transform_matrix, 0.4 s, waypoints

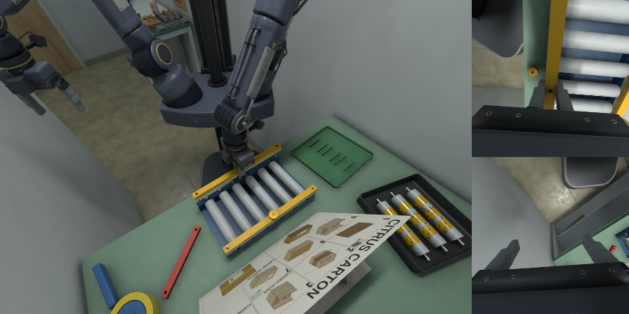R 341 -392 1129, 0 0 -100, 0 100 0, 110. L 412 92 896, 0 0 -100, 83 56 0, 18. Base. Camera 810 135 1454, -63 -8 -78, -1 100 -9
right matrix: -1.000 0.000 -0.002 0.341 0.000 1.000 0.002 -0.392 0.002 0.002 -1.000 1.129; gripper: 0.110
left matrix: -0.556 0.831 0.001 0.412 0.831 0.556 0.004 0.092 0.003 0.003 -1.000 0.896; gripper: 0.018
base: 0.000 0.000 0.000

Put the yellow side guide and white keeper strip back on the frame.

right matrix: -1.000 0.000 -0.001 0.341 0.000 1.000 0.001 -0.392 0.001 0.001 -1.000 1.129
left matrix: -0.556 0.831 0.000 0.412 0.831 0.556 -0.004 0.091 -0.004 -0.002 -1.000 0.890; gripper: 0.000
